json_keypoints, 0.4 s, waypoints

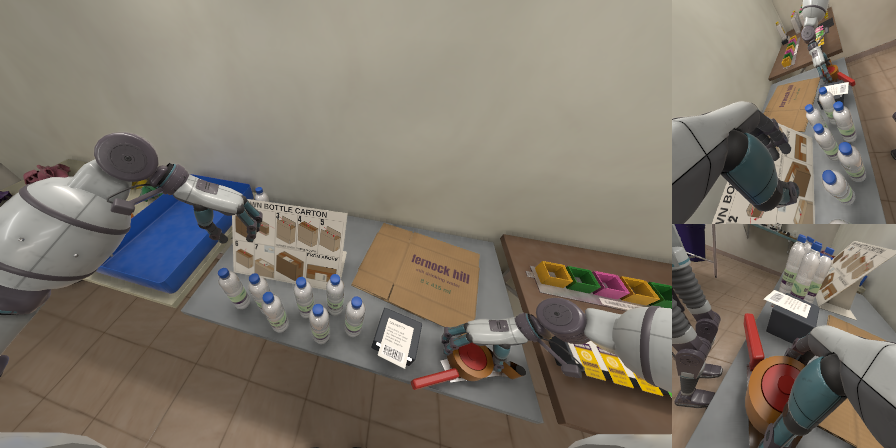R 315 -390 798, -20 8 -98, 39 92 -1, 112, tips 21 -13 152, 34 120 154, 9 118 155. L 508 253 1106, 0 0 -100, -23 97 0, 45, tips 22 -26 153, 33 -90 154, 9 -91 154. Base. Head 0 46. Camera 134 0 1531, 70 0 -72, 0 -100 0
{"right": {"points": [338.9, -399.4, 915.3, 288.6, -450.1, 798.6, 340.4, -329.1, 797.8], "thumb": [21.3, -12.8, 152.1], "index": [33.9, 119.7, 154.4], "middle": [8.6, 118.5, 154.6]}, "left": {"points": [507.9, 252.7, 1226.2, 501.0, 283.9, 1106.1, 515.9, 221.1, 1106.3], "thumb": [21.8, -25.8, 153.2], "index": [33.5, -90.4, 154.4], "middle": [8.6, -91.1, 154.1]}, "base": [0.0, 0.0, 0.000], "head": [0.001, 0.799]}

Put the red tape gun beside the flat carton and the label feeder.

{"right": {"points": [338.4, -399.0, 916.5, 286.8, -453.0, 799.8, 341.3, -325.6, 799.0], "thumb": [22.2, -13.3, 152.0], "index": [33.9, 128.2, 154.3], "middle": [8.8, 127.4, 154.6]}, "left": {"points": [507.8, 253.0, 1225.9, 500.8, 284.1, 1105.9, 515.7, 221.5, 1106.0], "thumb": [21.9, -25.7, 153.1], "index": [33.4, -91.0, 154.4], "middle": [8.5, -90.9, 154.1]}, "base": [0.0, 0.1, 0.000], "head": [0.004, 0.800]}
